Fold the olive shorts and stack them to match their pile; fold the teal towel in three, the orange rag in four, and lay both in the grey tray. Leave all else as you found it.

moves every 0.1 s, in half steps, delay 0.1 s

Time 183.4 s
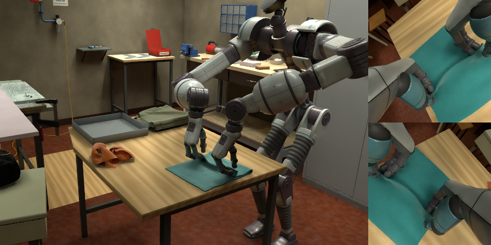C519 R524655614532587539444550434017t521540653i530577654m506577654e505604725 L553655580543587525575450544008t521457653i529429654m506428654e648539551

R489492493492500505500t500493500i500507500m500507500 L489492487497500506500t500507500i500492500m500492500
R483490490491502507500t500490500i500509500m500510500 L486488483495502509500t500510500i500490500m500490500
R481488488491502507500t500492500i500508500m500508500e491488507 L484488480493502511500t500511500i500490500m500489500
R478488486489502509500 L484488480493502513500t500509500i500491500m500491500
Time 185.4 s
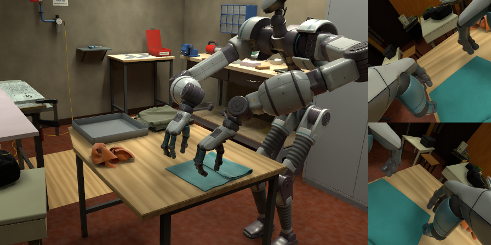C519 R498648596502600502432502426042t521527653i530590654m506589654e502602730 L529647558502600501585498552042t521473653i530411654m506411654e653542550

hold
R500498500498500500500
hold
R500502502 L500502500
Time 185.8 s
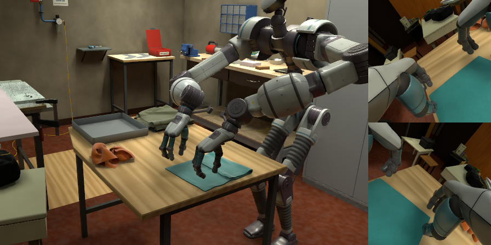C519 R497649595500600500432500426042t521527653i530590654m506589654e502602730 L528648557500600500585500552042t521473653i530411654m506411654e653543550

R500508500500502500500 L498508500500498500500
R500516498 L498516500
R500524498500504500500e502504498 L498522500500496500500
R498528500500504500500 L498526502500496500500
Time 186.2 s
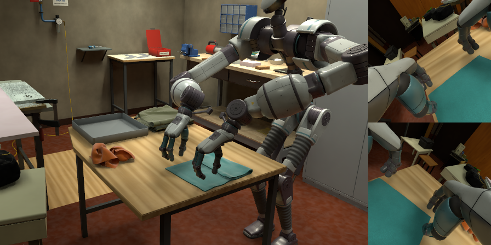C519 R497651595500600500432500427042t521527653i530590654m506589654e503603730 L527650557500600500585500553042t521473653i530411654m506411654e652544550

R498528500500504500500 L498528502500496500500
R498526498500504500500 L496526502500496500500e486510501
R500524498500504500500 L498524502500496500500e486508501
R500520498 L498518502e492506501
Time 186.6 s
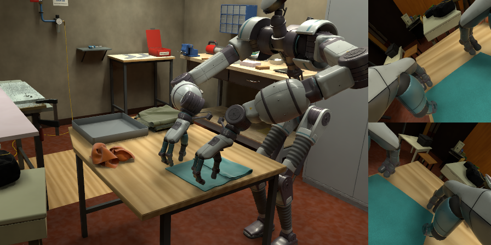C519 R496656595500600500430500429042t521527653i530590654m506589654e504605729 L527656557500600500583500555042t521473653i530411654m506411654e650547551

R500512500 L500512500
hold
hold
hold
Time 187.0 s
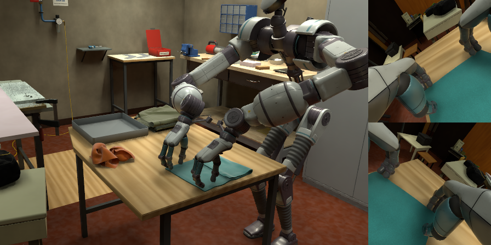C519 R496659594500600500429500430042t521527653i530590654m506589654e505606729 L527658558500600500583500556042t521473653i530411654m506411654e648548551

R500510500 L500510500
R500520500 L500518500
R500518500 L500514500
L500504500
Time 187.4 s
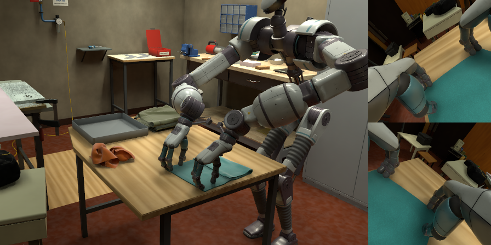C519 R496662595500600500429500430042t521527653i530589654m506589654e505607729 L527660558500600500583500556042t521473653i530411654m506411654e648550551

Rt501500500
hold
Rt501500501i500500501
R500504500 L500504500
R500506500t501501500i500499500m500499500 L500506500t500498500m500501500
R502506502t501502500i500498500m500500501 L500506502t500499500m500499500
Rt501511498i500492499m500497500 L502504502t501490498i500505499m500503499
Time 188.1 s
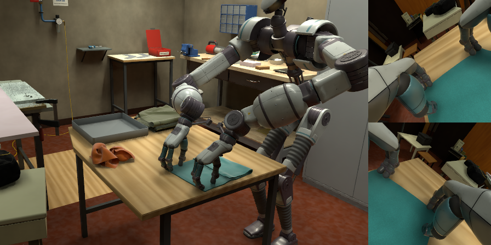C519 R496661595500600500429500430041t521527653i530589655m506589654e505607729 L527661558500600500583500556042t521473653i530411654m506411654e648550551

R504506504t502522495i500485497m500493498 L504504502t502479495i500513497m500506498
R504506504t503532490i500480494m500489496 L504504502t503470492i500519496m500510498
R504504504t503525492i500484495m500490497 L504504504t502476493i499515496m500509498
R502502504i500490497m500493499 Lt502485496i499511498m500508499
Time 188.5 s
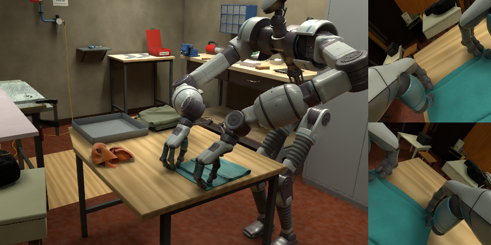C519 R497662595500600500429500430003t523552647i530572651m506580652e506608730 L528661558500600500583500556006t523449647i530426651m506419652e648550551

R502500504t501509497i500491498m500495500 L504500502t501490497i500509498m500507499
R502502504t501510497i499489497m500496500 L504500502t501489496i500511497m500506499
R504502504m500496500 L504502502t501488495i500512496m500506499
R504502504t501510497i499488496m500496499 L504502504t501487495i500513496
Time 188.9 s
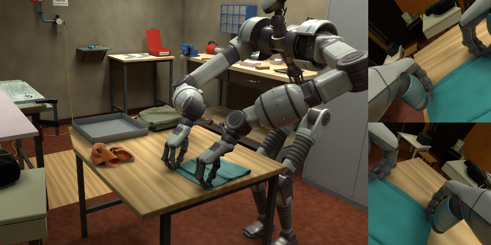C519 R498662596500600500429500430000t523555647i529572652m506574651e506608730 L528661559500600500583500556000t523446648i530426652m506426651e649550551

R502502504t501509498i500488497m500496500 Lt501486495i500514496m500505500
R502502504t501511497i500486496m500496500 L504502504i499515496
R502502504t502512495i500485495m501496500 Lt501484494i499516495m501506499
R504504504t502515494i500483494m501495499 L504504504t501483493i499517494m501506498
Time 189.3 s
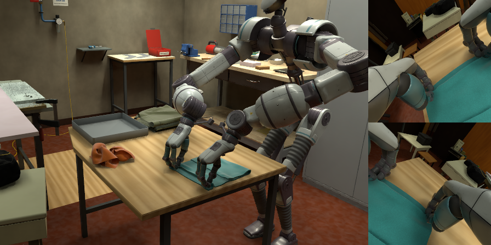C519 R498662596500600500429500430000t523556649i529571653m506570652e506608731 L529661560500600500583500556000t523447649i530427653m506429652e650550551

R502504504i500484494 L504504502t502481493i500517494m500506498
R502504504t502516493i499483493m500495498 L504504502t502481492i500518493m500506498
R503504506t502516493i499484494m500494498 L504504504m500507498
Rt502517493 L504504504t502480492i499519493
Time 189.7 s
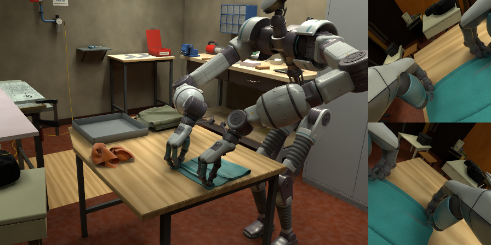C519 R499662597500600500429500430000t522557649i529568653m506569652e506609732 L530661560500600500583500556000t523446650i530427654m506430653e651551551

R500504504i500483493 L504504502
Rt503518492i499482492m500493497 Lt502480491i499520493m501507497
Lt502479491i499521492m501508497
hold
Lt502478490
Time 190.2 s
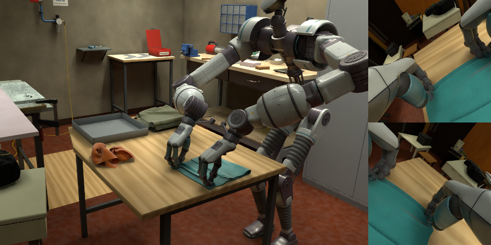C519 R500662597500600500429500430000t521557649i529569654m506568653e506609732 L530660560500600500583500556000t523446650i529428654m506431653e651551551

Li500521492m500508496
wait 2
R498498502 L502502500500500500500
R500492504500500502500 L502496502498500502500
R502486504498500504500 L504488502e508492499
R504482504496500504500 L504482504498502502500t502477489i500521491e508488499
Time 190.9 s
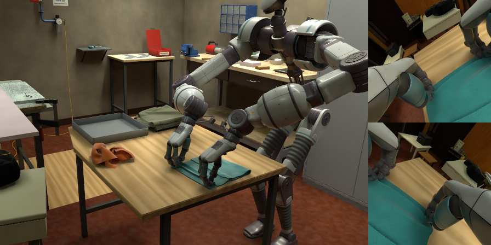C519 R500661598500600500429500430000t521557649i528569654m505568653e506609732 L530660561499600500583501556000t523446651i529428655m506432653e652551551

R504480504496498502500 L502478502496502504500
R504482504498498502500 L504482504t502480491
R504482502498498502500e492490505 L502484504498500502500
R502484502 L502486502498502502500
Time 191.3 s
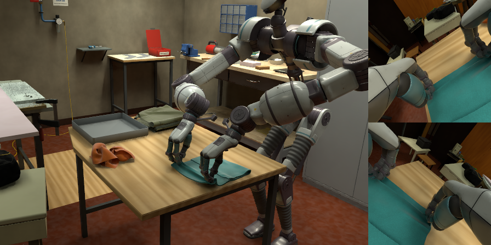C519 R501657599497600497430496429000t521557649i528569654m505568653e505608734 L531656561497600498583504556000t523443649i532432654m506434652e655549550

R500492502498500500500 Lm500506497
L500498500m500504499
hold
Li497518492
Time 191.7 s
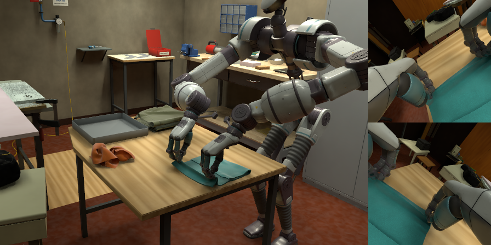C519 R501655599497600496430495429000t521557649i528569654m505568653e504607735 L531654561496600497584505555000t522442649i532432654m506438650e656548550

hold
Li498519492
Lt503480491
R500500500e486478498 Lm500502499
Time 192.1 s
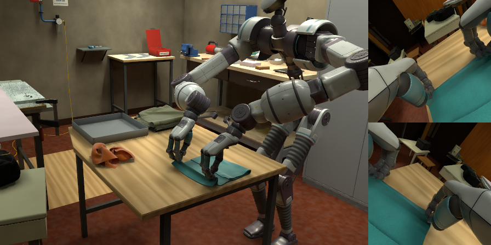C519 R501655599497600496430495429000t521557649i528569654m505568653e504607735 L531654561496600497583505555000t522442649i529431654m506439651e656548550

Re471454495
R500498500e465442494
Re469440491 Lm501503499
Re471438491
